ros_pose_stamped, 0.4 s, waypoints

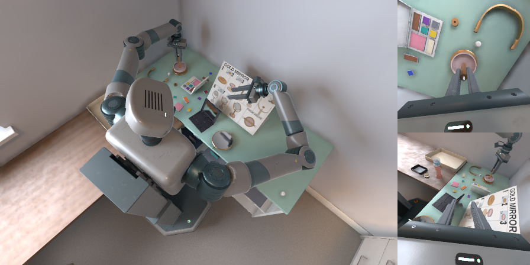R 594 -33 258, -13 78 -61, 98 20 5, 45. L 751 504 106, 1 0 -100, -40 92 0, 18. Base. Camera -66 -281 1110, 36 27 -89, 59 -81 0
right_pose: {position: {x: 0.5940, y: -0.0333, z: 0.2579}, orientation: {x: -0.557, y: -0.704, z: -0.297, w: 0.326}}
right_gripper: {position: 0.0453}
left_pose: {position: {x: 0.7507, y: 0.5043, z: 0.1059}, orientation: {x: -0.204, y: 0.979, z: 0.000, w: 0.003}}
left_gripper: {position: 0.0176}
base: {forward: 0.0000, left: 0.0000, turn_left: 0.000}

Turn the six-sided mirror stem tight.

left_pose: {position: {x: 0.7499, y: 0.5028, z: 0.1057}, orientation: {x: -0.523, y: 0.852, z: 0.001, w: 0.001}}
left_gripper: {position: 0.0286}
